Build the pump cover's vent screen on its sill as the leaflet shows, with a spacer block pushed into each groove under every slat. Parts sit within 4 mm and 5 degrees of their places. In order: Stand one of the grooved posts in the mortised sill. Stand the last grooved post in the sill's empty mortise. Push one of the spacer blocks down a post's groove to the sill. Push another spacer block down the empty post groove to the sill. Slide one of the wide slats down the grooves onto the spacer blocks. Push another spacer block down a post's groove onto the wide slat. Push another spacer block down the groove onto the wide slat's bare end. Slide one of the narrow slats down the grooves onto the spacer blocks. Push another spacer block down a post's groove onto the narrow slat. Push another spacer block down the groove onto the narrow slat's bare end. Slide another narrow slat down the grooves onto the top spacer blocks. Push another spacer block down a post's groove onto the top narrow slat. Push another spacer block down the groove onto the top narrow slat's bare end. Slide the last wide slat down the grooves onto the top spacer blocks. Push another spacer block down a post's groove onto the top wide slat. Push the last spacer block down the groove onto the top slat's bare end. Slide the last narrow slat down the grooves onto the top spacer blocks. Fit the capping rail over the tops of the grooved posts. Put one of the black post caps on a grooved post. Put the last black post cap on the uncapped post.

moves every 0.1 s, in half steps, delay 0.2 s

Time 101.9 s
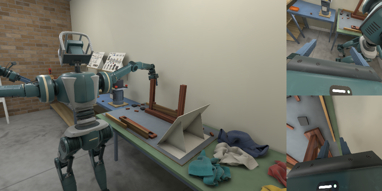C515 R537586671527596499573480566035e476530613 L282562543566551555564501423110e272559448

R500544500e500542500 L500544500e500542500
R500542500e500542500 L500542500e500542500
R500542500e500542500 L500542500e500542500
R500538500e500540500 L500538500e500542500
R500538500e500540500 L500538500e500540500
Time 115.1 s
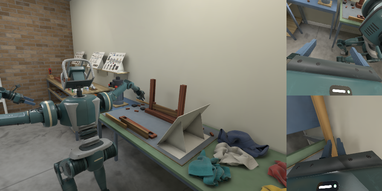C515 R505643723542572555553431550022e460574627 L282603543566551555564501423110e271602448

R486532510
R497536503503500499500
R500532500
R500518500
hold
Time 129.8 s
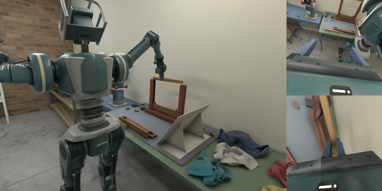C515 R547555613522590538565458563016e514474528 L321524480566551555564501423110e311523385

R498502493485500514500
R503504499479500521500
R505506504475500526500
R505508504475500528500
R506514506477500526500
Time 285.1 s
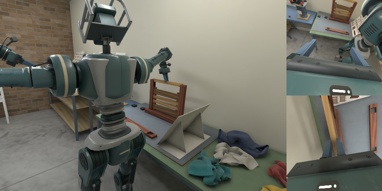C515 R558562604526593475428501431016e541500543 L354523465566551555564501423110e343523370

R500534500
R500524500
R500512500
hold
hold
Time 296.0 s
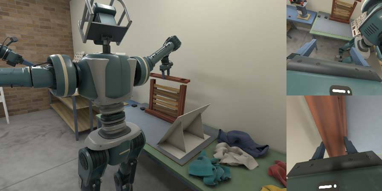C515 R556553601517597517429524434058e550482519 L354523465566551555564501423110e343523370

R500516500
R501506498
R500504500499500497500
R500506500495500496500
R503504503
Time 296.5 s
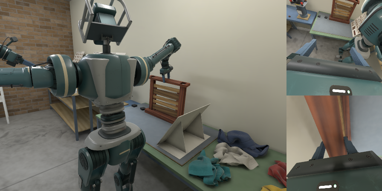C515 R557559603519596519430527434058e550484521 L354523465566551555564501423110e343523370

R506500506495500503500
R506500506491500510500
R503504503485500516500
R500510500481502519500
R498512499481500521500
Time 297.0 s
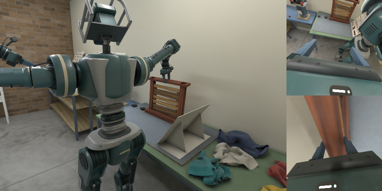C515 R558561604517598513429522433058e550487524 L354523465566551555564501423110e343523370

R498506499488500513500
hold
hold
hold
hold
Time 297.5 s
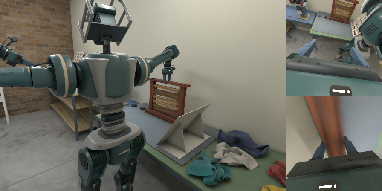C515 R558563604504600500427503432058e551495530 L354523465566551555564501423110e343523370

R500514500499500502500
R499530497
R498532499499500502500
R500522500
R500516500498500499500
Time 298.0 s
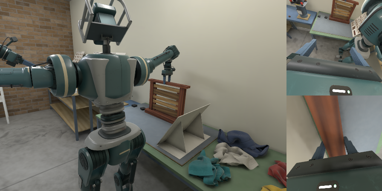C515 R558567604503600500427503432058e551496531 L354523465566551555564501423110e343523370

R498514499
R498508499
hold
R501500498
hold
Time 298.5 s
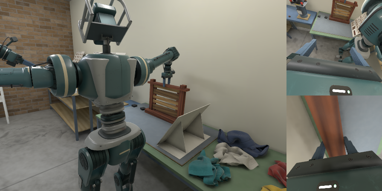C515 R558572604503600500427502432058e552498532 L354523465566551555564501423110e343523370

R501502498500500500518
hold
R500502500
hold
R500496500
R500474500
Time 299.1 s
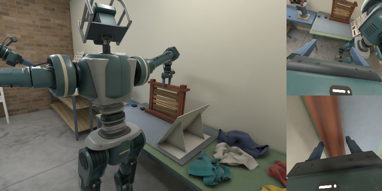C515 R558572604503600500427502432076e552498531 L354523465566551555564501423110e343523370

R501448498500498500500
R506426494496490499500
R512418489495484496500
R514430488495482494500
R512452487495482496500
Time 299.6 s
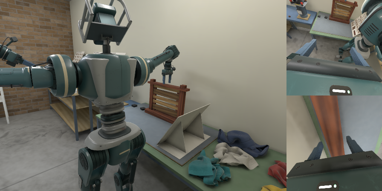C515 R559562603503600499429501429076e551495530 L354523465566551555564501423110e343523370

R508476494
hold
R500500500
hold
hold
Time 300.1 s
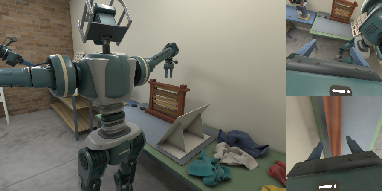C515 R561551601506600496438501422076e550491529 L354523465566551555564501423110e343523370

hold
B502500500
B509500500
B520500500
B531500500
B541500500
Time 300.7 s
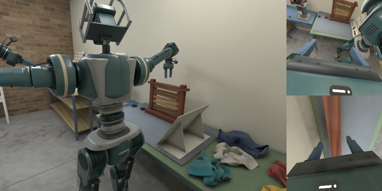C515 R560550602506600496437501422076e549491530 L352523466566551555564501423110e342523371

B549500501
B556500501
B562500501
B566500500
B567500500
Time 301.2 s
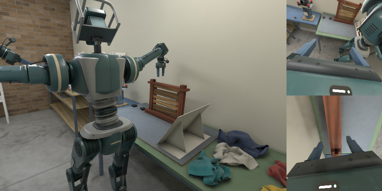C515 R542551621506600496438501422076e533491547 L335523485566551555564501423110e327523388

B567500500
B565500501
B562500501
B557500501
B551500500
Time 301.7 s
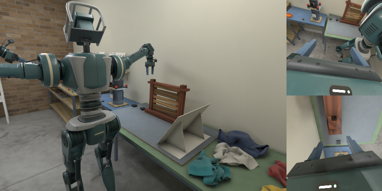C515 R517551649506600496438501422076e509491573 L310524511566551555564501423110e303523414

B543500500
B533500500
B523500500
B513500500
hold
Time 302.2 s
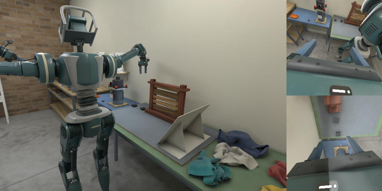C515 R501551666506600496438501422076e491491593 L294524529566551555564501423110e285523433

hold
hold
hold
hold
hold
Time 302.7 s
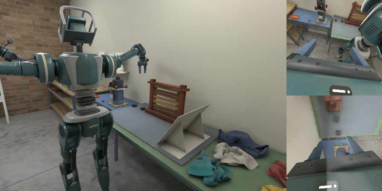C515 R500551667506600496438501422076e489491595 L293523530565551555564501423110e283523435

hold
R491528501499490497492
R482558505497478495500
R475580507495466494500
R473590506494458492500
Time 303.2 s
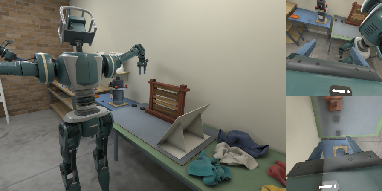C515 R498555668507600496442501418069e489492595 L293523530565551555564501423110e283523435

R472596508495452490500
R472596508497450489500
R472592508499450489500
R472588508499450489500
R474588511500450487500
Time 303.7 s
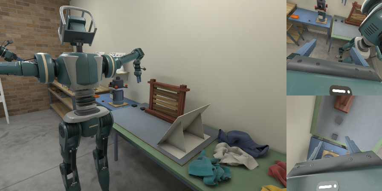C515 R491579670518598496480500402068e489500601 L293523530565551555564501423110e283523435

R473586513502450488500
R473588513502450488500
R471588512504450489500
R472592510505450489500
R469594511505452489500
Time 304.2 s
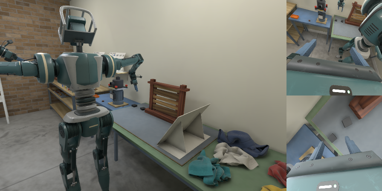C515 R484603673528596507528499404068e488512607 L293523530565551555564501423110e283523435

R469596513505454491500
R471596514506458494500
R483588514506472495500
R496580511503486497500
R503562511
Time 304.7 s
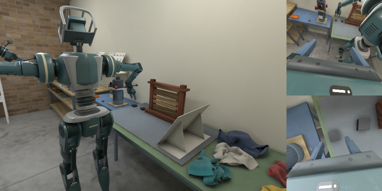C515 R477629677529593523565499424068e487532609 L293523530565551555564501423110e283523435

R506544508
R505524504
hold
hold
hold
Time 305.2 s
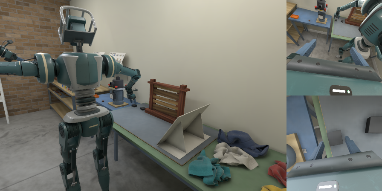C515 R478642679529592525567498426068e484547609 L293523530565551555564501423110e283523435

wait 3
R508518502500498500500
R513536506501496498500
R511544505
R508538507500498500500
R505522504
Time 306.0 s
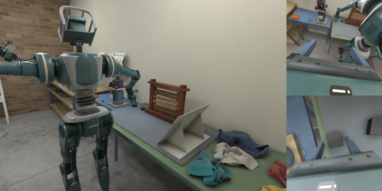C515 R479646679529592525568498427068e482550609 L293523530565551555564501423110e283523435

hold
R500500500
R500500500500500500460
R500500500500500500460
R500500500500500500460
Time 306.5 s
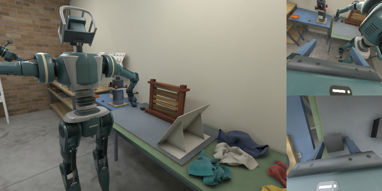C515 R480651680529592525569498428068e480555609 L293523530565551555564501423110e283523435

R500500500500500500460
R500500500500500500460
R500500500500500500490
R500500500500500500490
R500500500500500500490
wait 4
R500474500500502500500
R501444503500504500500
